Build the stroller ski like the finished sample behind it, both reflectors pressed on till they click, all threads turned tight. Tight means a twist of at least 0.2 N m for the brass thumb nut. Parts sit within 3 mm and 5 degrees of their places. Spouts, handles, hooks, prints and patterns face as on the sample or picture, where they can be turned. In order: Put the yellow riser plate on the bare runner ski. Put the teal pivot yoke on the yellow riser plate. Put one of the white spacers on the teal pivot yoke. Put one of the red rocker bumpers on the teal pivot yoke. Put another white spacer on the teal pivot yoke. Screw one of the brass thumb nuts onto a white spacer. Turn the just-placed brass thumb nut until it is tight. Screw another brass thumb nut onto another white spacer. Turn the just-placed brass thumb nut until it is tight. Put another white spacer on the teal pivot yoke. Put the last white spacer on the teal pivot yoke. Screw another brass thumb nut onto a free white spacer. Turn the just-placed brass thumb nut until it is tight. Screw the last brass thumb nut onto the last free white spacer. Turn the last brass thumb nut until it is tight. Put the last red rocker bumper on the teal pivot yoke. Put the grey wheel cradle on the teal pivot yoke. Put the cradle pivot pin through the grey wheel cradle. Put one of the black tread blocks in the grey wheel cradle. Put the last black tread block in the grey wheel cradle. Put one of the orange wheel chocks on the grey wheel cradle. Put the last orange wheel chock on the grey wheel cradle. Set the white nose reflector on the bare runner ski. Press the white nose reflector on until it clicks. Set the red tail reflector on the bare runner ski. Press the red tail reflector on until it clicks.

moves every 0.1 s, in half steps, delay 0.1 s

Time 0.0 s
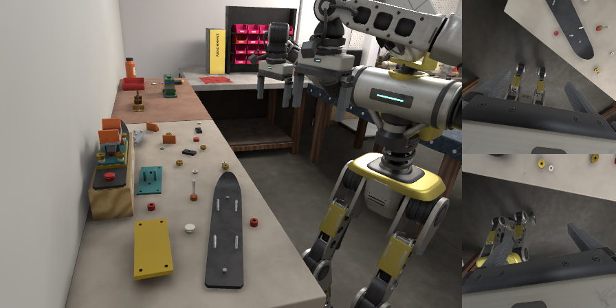C525 R539573507500600500439500579110e553537575 L552554420500600500439500579110e611516382

hold
R500496500 L500494500
R500484500e500484500 L500484500e500484500
R500474500e500472500 L500474500e500472500
R500476500e500474500 L500478500e499474498
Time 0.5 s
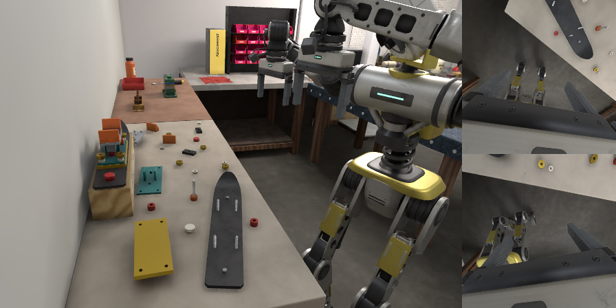C525 R539570507500600500439500579110e553534575 L552551420500600500439500579110e611513382

Re500488500
L500500500
L500500500
hold
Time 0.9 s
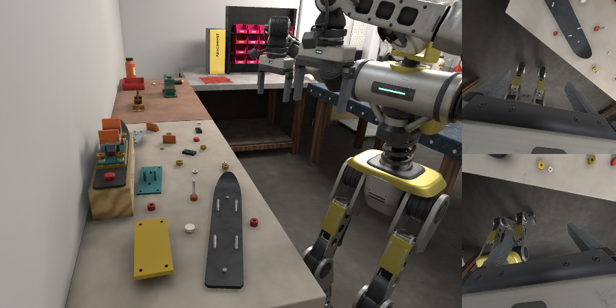C525 R539569507500600500439500579110e553533575 L552550420500600500439500579110e611512382

hold
hold
R497500499
R495502497497502499500e496510499
R492506494495502497500e494516500
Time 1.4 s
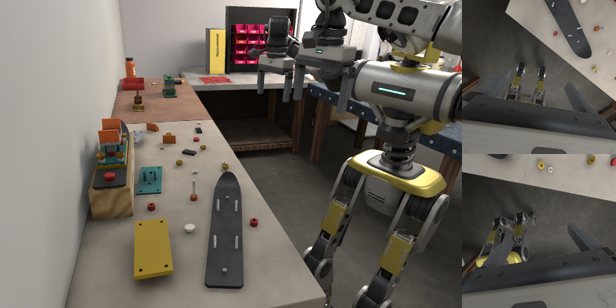C525 R538569507501600499439501579110e553534575 L552550420500600500439500579110e611512382

R487508492492504496500e489524497
R483510487490504495500e483530493
R479512481490504495500e479534492
R476514476490504495500e472536486
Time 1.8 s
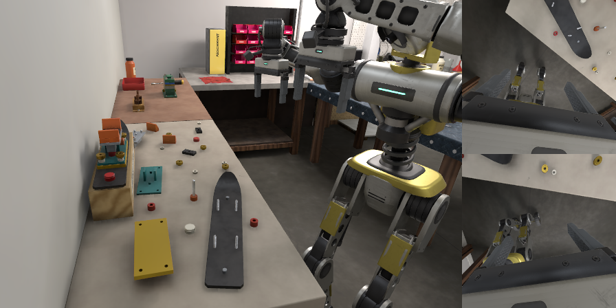C525 R535571504504600493441508581110e549540574 L552550420500600500439500579110e611512382

R474518473491502492500e469534483
R472518467492502494500e465532476
R471518463494500496500e461532471
R472518459497498497500e459526465 Le500500500
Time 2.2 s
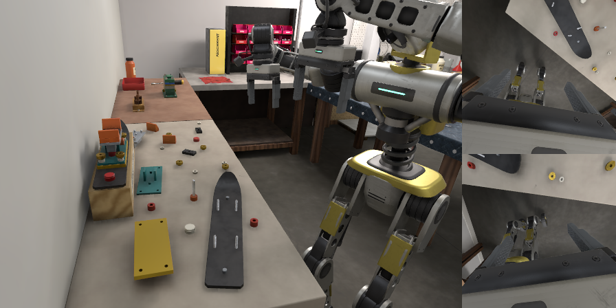C525 R529575497508599487443515581110e542547569 L552550420500600500439500579110e611511382

R471518457499498498500e456518462
R470514453503496501500e455506453 Le500502500
R473514456507496502500e458500455
R475510462508496506500e466492459 Le501498502
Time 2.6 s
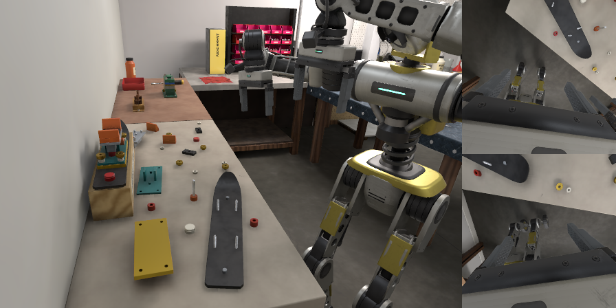C525 R523578488509599489441514579110e533549560 L552550420500600500439500579110e611512382

R477508468509496508500e472486459
R476504472509498508500e478484463
R480502477509498508500e481482468
R482502483509498508500e486482475
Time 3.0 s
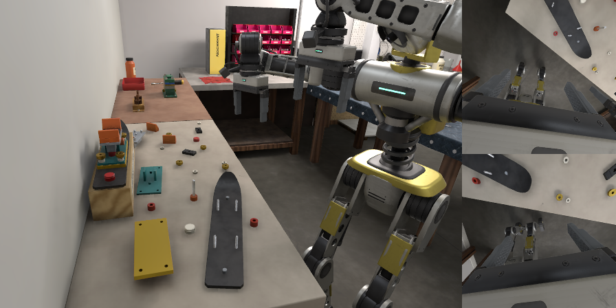C525 R518579482504600496439505579110e527546552 L552550420500600500439500579110e611511382

R486500488506500506500e490486482
R491500492504500505500e494490489
R494500496e498492494
R497498499501500502500
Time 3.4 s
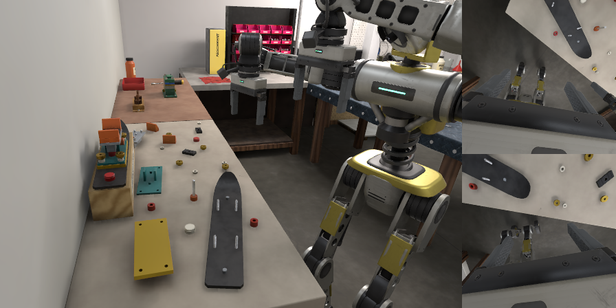C525 R516579480500600500438500579110e526543549 L552550420500600500439500579110e611511382

R500498500
hold
hold
B500500498
B500500490
